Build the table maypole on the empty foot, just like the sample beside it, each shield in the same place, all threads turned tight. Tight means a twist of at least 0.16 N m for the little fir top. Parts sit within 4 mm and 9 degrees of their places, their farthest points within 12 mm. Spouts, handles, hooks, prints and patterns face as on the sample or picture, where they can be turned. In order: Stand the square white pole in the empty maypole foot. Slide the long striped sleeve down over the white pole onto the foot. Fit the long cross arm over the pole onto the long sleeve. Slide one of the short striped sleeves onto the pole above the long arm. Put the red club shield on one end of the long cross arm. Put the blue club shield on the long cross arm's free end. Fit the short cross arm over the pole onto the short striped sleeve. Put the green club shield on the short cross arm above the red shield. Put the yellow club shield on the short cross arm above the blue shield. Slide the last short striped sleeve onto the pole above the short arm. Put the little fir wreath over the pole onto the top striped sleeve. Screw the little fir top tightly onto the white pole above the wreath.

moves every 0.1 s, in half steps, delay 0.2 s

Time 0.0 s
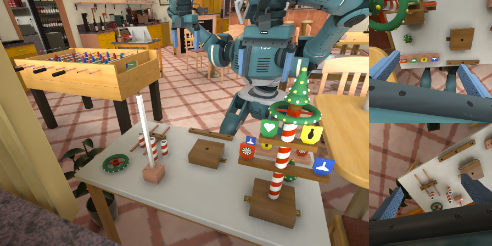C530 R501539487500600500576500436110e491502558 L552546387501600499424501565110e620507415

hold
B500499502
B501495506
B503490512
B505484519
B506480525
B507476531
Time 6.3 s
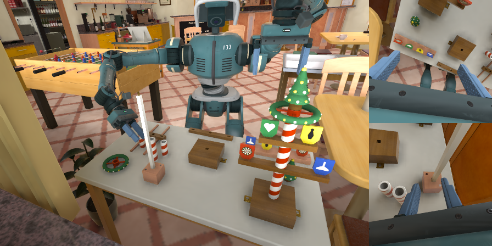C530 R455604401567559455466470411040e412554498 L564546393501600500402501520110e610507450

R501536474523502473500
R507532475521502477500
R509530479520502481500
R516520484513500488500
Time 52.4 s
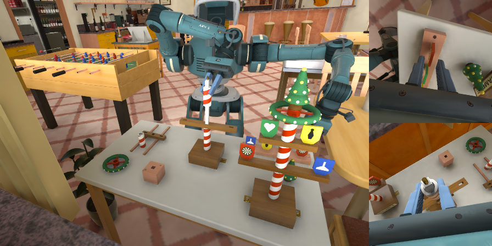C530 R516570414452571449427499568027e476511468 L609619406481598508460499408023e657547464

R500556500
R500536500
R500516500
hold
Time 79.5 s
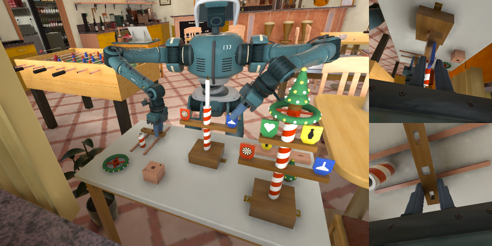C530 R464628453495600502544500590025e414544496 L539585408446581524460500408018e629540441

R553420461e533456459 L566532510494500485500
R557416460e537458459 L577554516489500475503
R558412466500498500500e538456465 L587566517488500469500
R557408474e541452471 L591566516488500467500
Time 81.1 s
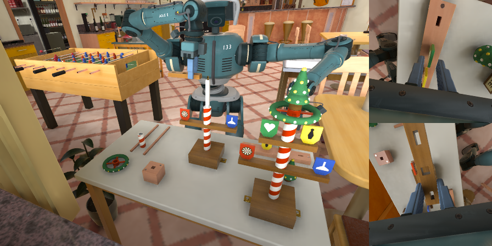C530 R509553433495600503541500591025e455509475 L594619413495600501460499408024e652545459

R556480422498498500500
R549492429
R532506449
R514514472
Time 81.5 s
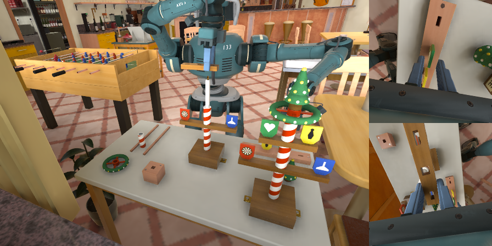C530 R522546418495600503540500592025e477511467 L594619413495600501460499408024e652545459

hold
R500504498
hold
hold
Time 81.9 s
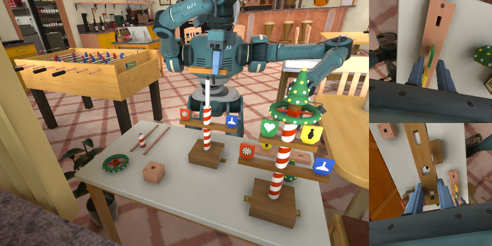C530 R525547413494600502540501592025e481513466 L593619413495600501460499408024e652545459

R502512500500498498500
R504522499
R502528500
R500526500
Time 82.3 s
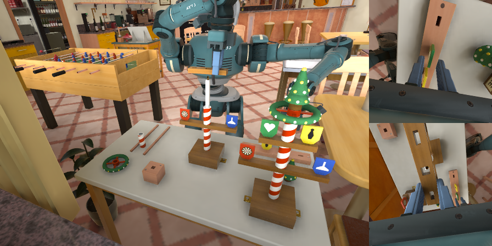C530 R525549413495600502539501592025e480514465 L594619413495600501460499408024e652545459

R500522500
R500518500e498500498
hold
R500502500
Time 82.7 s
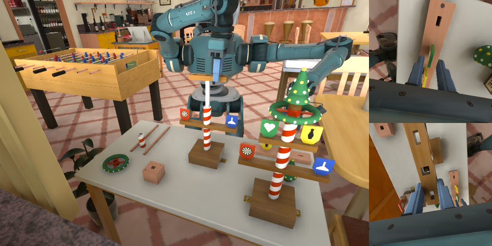C530 R526554413495600502539500592025e478516465 L594619413495600501460499408024e652545459

hold
hold
R500516500
R500534500
R498558498
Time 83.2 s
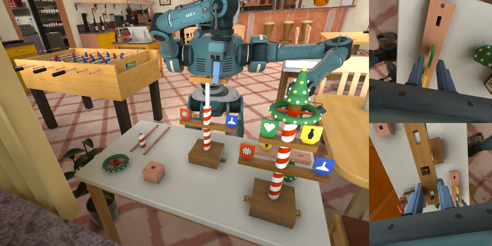C530 R526555413495600501539500592025e477516465 L594619413495600501460499408024e652545459

R498574498
R498580500e482526488
R498574500e485522490
R498556500e491518491
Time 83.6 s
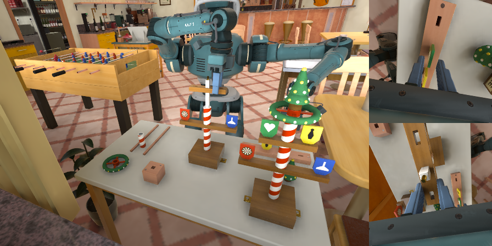C530 R525568412495600502539500592025e473521462 L594619413495600501460499408024e652545459

R500536500
R500518502
hold
R500502500
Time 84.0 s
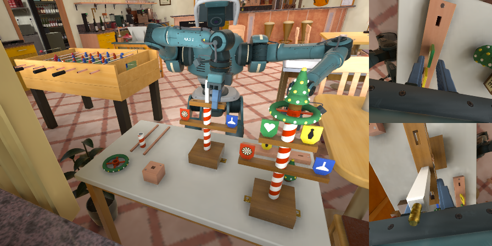C530 R525579412495600502539500592025e472524461 L594619413495600502460499408024e652545459

R500502498502500500500
R500502500
hold
R500502502500500500513 L500502500
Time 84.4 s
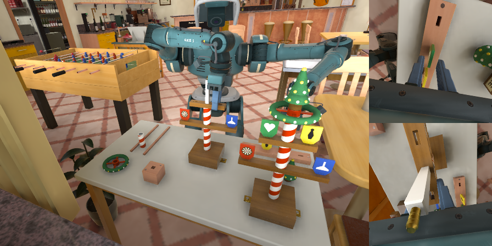C530 R525579412495600502539500592025e472524461 L594619413495600501460499408024e652545459

R500502500 L500514500
L500528500
L500536500
L498534500
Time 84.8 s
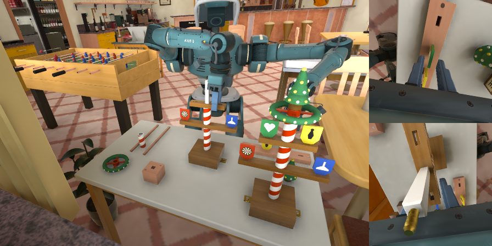C530 R525579412495600502539500592038e472524461 L593621413495600502460499408024e652546458

L500520500
L500506500
hold
L500500500500500498476
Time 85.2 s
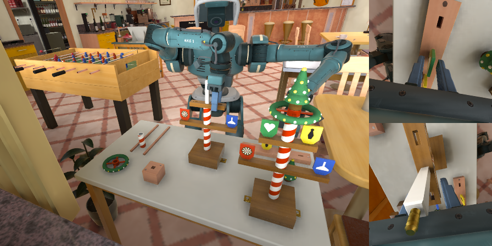C530 R525579412495600502539500592038e472524461 L593627413495600502460499408024e651547457

hold
hold
hold
hold
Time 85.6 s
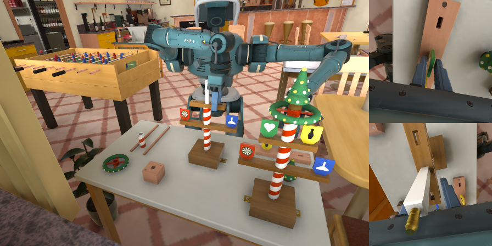C530 R525579412495600502539500592038e472524461 L593627413495600501460499408006e651547457

hold
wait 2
R511490494
R525482491
R535476487
